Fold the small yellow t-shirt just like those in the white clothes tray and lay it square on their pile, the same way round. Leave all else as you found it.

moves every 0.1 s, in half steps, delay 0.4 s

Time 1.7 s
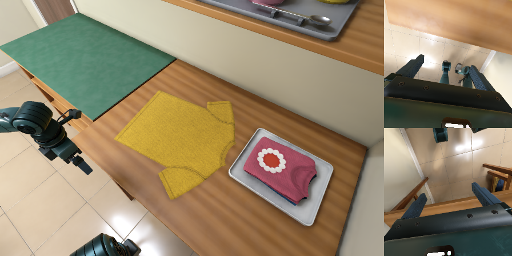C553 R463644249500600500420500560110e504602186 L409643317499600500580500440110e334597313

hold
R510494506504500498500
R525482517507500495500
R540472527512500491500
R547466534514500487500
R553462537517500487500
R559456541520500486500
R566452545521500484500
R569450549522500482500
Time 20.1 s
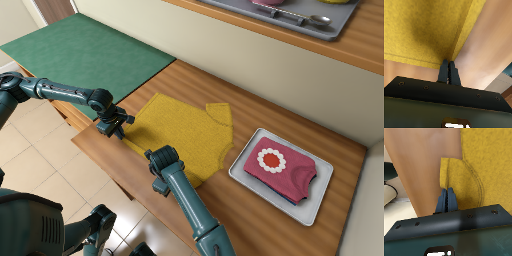C553 R481670306500600500548500588003e517617240 L426671360500600501452501412004e351612371

R484498491 L489496496499502502500
R483500490500502500500 L487500495499504502500
R479500488500504500500 L485500494
R477500487 L485500494500504500500
R478500485499504502500 L483500493
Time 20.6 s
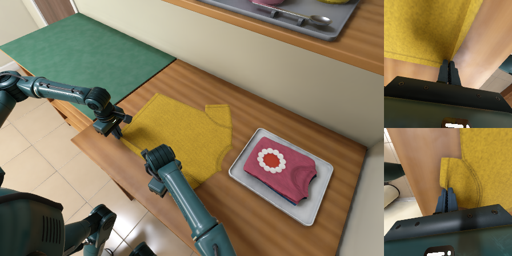C553 R478668304500600499549501587003e517616240 L424669359500600500451500413004e349611371

R478502485 L483502493500504500500
R476500486500504500500 L483502493
R473500487500504500500 L482500492500504500500
R474500485500504500500 L482500492499504502500
R474500485499504502500 L482500492499504502500
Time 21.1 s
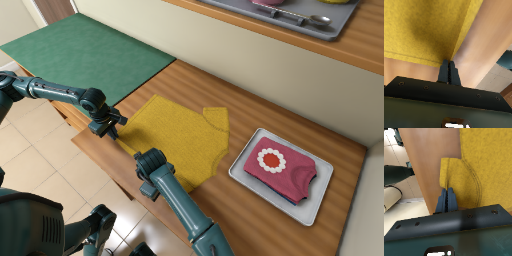C553 R473668301500600499552501585003e517616240 L420669357499600500448500415004e346611371

R474500485499504502500 L482500492498504499500
R474500485500504500500 L482500492498504499500
R474500485500504500500 L483500490500504500500
R476500486 L483500493500504500500
R476500486500504500500 L483500493500504500500
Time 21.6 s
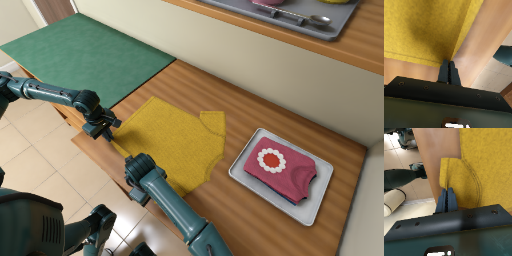C553 R466668297499600499555501584003e517617242 L415669355499600500445499417004e341611370

R477500487 L485502494
R479500488500504500500 L486502492499504502500
R481500489 L488500493
R483500490 L489500496500502500500
R486500492500502500500 L489500496500502500500
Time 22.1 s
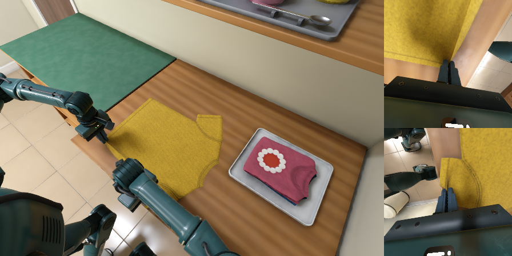C553 R459668294500600500558500582003e516617244 L410669353500600500442500419004e337611370

R488500493 L491500495500502500500
R490500494499502502500 L493500496500502500500
R491500495499502502500 L495500497500502500500
R495500497
hold
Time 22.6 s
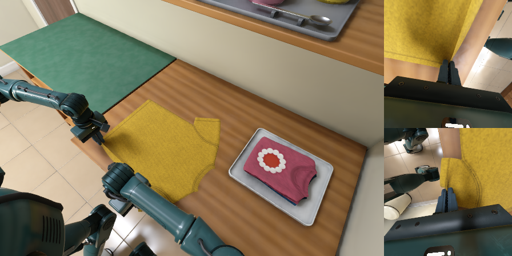C553 R455668291500600500559500580003e516617247 L407669352499600500440499420004e334611369

hold
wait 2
R500490500 L500496500
R501478503497500501500e500480504 L500494500497500501500
R502472504496500502500 L499492502495500504500
R503472506494500503500 L501492503494500503500
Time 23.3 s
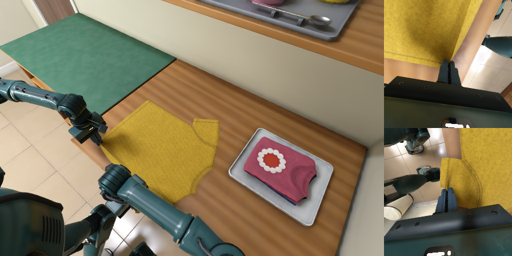C553 R453668290499600499560501580003e516617247 L406669351499600500439499420004e333611369

R508470509494502503500 L503492502494500503500
R509468512494500503500 L502492504493500505500
R513466517494500506500 L504490505494500506500
R516468521493500505500 L504490505494500506500e515488502
R518468524493502505500 L505492507493500505500
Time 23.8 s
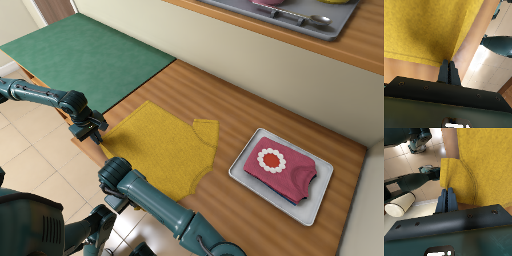C553 R454661291497600495560505580003e515613248 L406667352497600496440495420004e334611369

R521470528493500505500 L507492508493500505500
R524472535492500507500 L507492508492500507500
R528474539492500507500 L507492511492500507500
R532478541493500505500e494486515 L509494512492500507500
R532484544493500505500e490472517 L509496512492500507500
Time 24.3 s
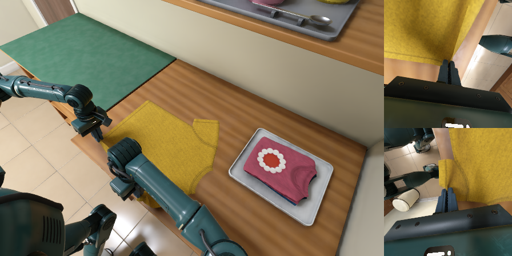C553 R459652297492599489560513579003e515610249 L408665353492599489440487421004e338609370

R536488546493500505500e488474521 L509496512492500507500
R537492549492500507500e486478524 L508498514491500504500
R537498549492500507500e484480528 L510498515493500505500
R537504549493500505500e483486530 L511500513492500507500
R537510549493500505500e479488536 L511502513492500507500
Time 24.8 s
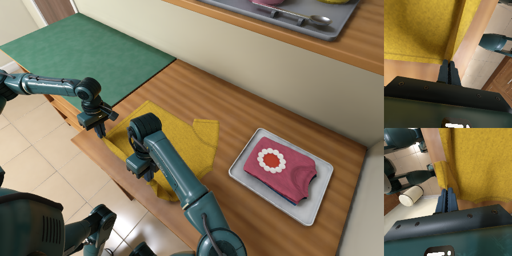C553 R467647308486597482559523578003e512605254 L410663356486597482441477422004e343609370

R536514546493500505500e478490534 L508504514492500507500
R533518542493500505500 L507504511492500507500
R529522537493500505500 L507504511492500507500
R526528535493500505500 L507506511493500505500
R523530532493500505500 L507508508493500505500
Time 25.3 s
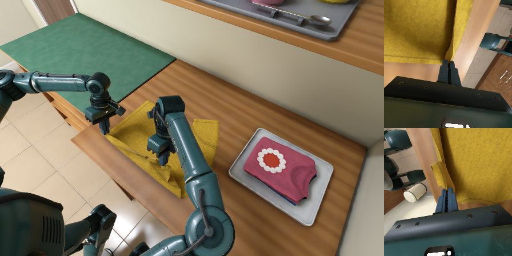C553 R477648321481595474557533576003e507601263 L413663360480595474443468425004e348610371

R520530525493500505500 L505508507493500505500
R518530522493500505500 L505508507493500505500
R512532519494500503500 L503508506493500505500
R510532515494500503500 L502508504494500506500
R508530509494500503500 L502506501494500506500
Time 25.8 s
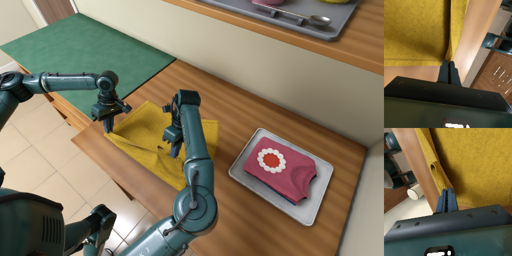C553 R484655330475591467555541573003e501606273 L415665362476591467445459427004e353611371

R508528507495500504500 L502506501495500504500
R504528505495500504500 L502506501495500504500
R501524503496500502500 L501506503495500504500
R499516502497500501500
L500502500
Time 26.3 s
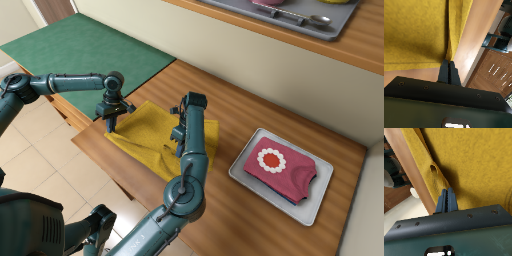C553 R487663334472588462553547570003e496612280 L415667363471588462447453430004e357613371

hold
hold
hold
hold
hold
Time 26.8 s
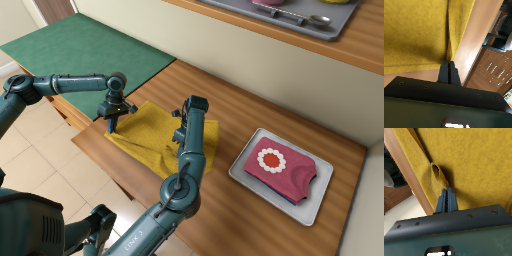C553 R487666334471587460553549569003e494614281 L416668364470587461448450431004e359614371

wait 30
R502500501504500498510 L502500501503500495510
R504500505509500496515 L504500505507500492514
R506498506510500494500 L505498507509500492500
R505498507511500493509 L505498507511500493509
R505500507512500491500 L505500507512500491500
R505500507512500491506 L505500507512500491506
R505500507511500493500 L505500507511500493500
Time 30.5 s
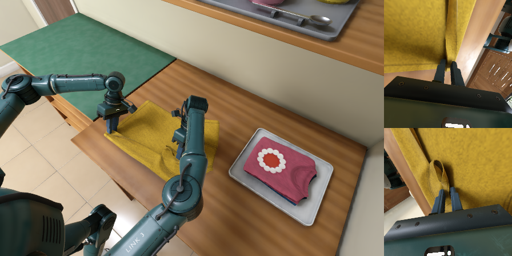C553 R487666335473590465554544572018e496613279 L416668364474590464446456429018e357613371

R505500507511500493505 L505500507511500493506
R506500506511502493500 L506500506512500491500
R505500507511500493500 L504500505509500492500
R504500505507500495500 L502500504506500494500
hold
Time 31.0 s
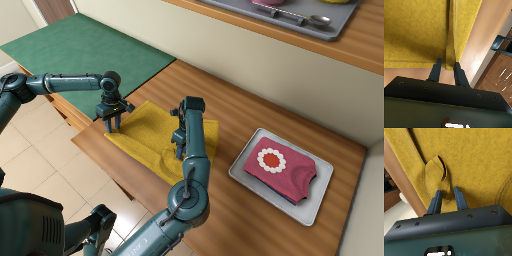C553 R489666337480595474557532576035e499611276 L418668366481595474443468425035e353612371

hold
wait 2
R502502504506500494500 L502502504507500495500
R505502507514500487500 L505502507517500491500e487486499
R507502508518500485500 L507502508520500489500e482486499
R508502509520500486500 L507502511519500488500
